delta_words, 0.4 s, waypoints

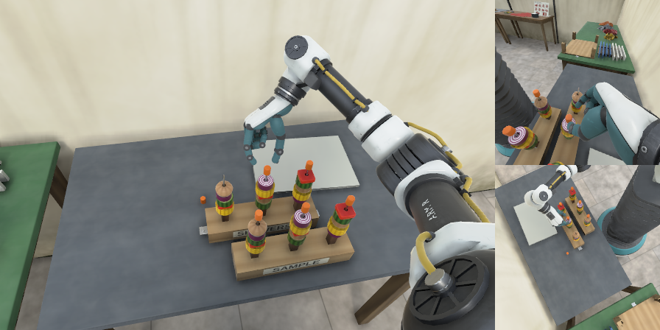R 56 535 475, 9 85 -51, -99 2 -13, 20, tips 15 22 124, 15 71 125, 6 44 72, -10 40 65, -22 40 58. Base. Camera 791, 3 76 65, 100 -4 0

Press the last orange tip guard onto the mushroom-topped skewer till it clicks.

R left 29 up 5 away 14 tipaway 8 cw 14 tipright 5 close 3t500504499i500498500m500500502r500500501l500499501 B500500500
